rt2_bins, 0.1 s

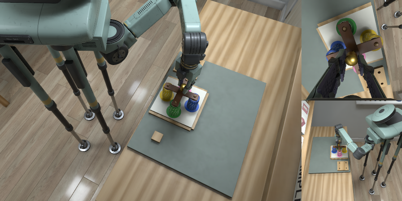R 540 -178 1025, 0 0 -100, -71 70 0, 26. Base. Camera 419 -686 1819, -2 48 -88, 100 3 0

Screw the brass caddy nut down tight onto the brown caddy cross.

0 128 128 128 128 128 128 211 128 128 128
